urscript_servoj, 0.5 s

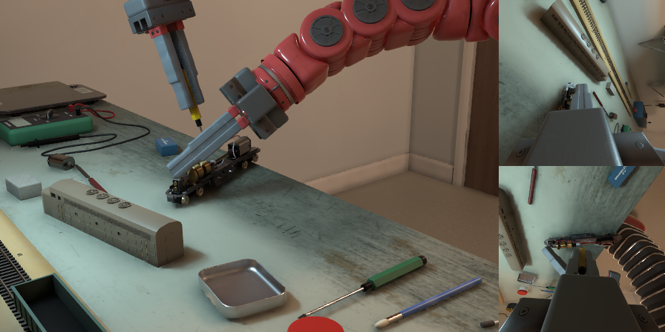R joints -17 32 25 -7 4 -27 40, 593 -257 962, -15 28 -95, -95 -29 7, 10. L joints -28 9 -10 15 -48 -13 109, 654 -185 899, 79 -22 -57, 43 -45 78, 0. Torso joints 828. Camera 991 447 1140, -54 -78 -32, -82 58 -3
servoj([-0.3034, 0.5622, 0.4395, -0.1309, 0.0670, -0.4666, 0.7023]) # right
rq_move(224) # right
servoj([-0.4887, 0.1544, -0.1735, 0.2590, -0.8391, -0.2212, 1.9109]) # left
rq_move(255) # left
set_torso([0.828])

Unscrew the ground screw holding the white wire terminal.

servoj([-0.1118, 0.5948, 0.3258, -0.1926, 0.0411, -0.4151, -0.4339]) # right
rq_move(253) # right
servoj([-0.4866, 0.1549, -0.1744, 0.2584, -0.8349, -0.2223, 1.9069]) # left
